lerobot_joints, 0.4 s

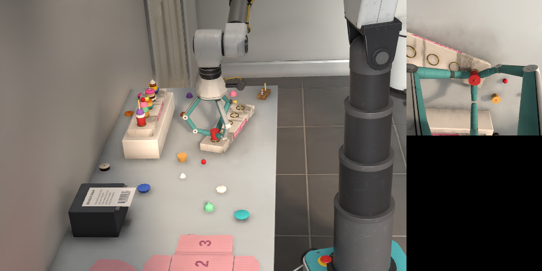R joints 38 52 -84 121 43 -77 24, 372 -188 17, 0 0 -100, 66 75 0, 20, tips 0 -16 167, 14 8 167, -14 8 167. Torso joints 491. Base. Camera 589 1445 964, -10 -87 -49, -99 15 -8
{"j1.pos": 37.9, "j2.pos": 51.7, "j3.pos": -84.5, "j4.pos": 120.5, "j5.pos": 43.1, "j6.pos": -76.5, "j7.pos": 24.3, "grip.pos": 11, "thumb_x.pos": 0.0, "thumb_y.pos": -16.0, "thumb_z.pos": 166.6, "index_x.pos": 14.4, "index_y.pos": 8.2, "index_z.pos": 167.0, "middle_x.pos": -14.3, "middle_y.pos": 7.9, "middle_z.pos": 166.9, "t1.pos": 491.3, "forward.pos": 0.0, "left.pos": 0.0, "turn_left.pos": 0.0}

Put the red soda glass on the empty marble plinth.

{"j1.pos": 37.7, "j2.pos": 51.5, "j3.pos": -84.6, "j4.pos": 120.1, "j5.pos": 42.9, "j6.pos": -76.2, "j7.pos": 24.3, "grip.pos": 3, "thumb_x.pos": 0.0, "thumb_y.pos": -12.7, "thumb_z.pos": 165.1, "index_x.pos": 10.2, "index_y.pos": 5.8, "index_z.pos": 165.2, "middle_x.pos": -10.2, "middle_y.pos": 6.0, "middle_z.pos": 165.3, "t1.pos": 491.3, "forward.pos": 0.0, "left.pos": 0.0, "turn_left.pos": 0.0}
